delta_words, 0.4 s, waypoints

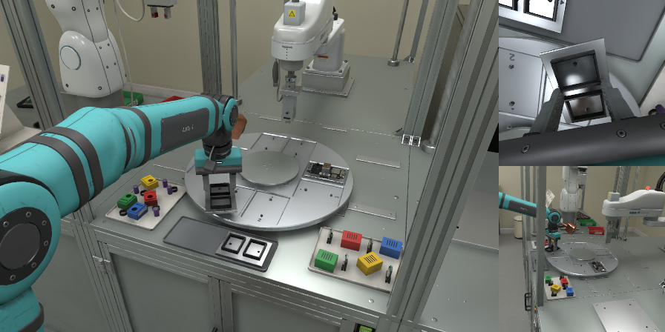R -76 568 760, 0 100 0, -99 0 -11, 52. Base. Camera 647, 0 54 84, 100 0 0

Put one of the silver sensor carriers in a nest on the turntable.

R right 24 up 3 away 35 cw 27 close 12 B500500500
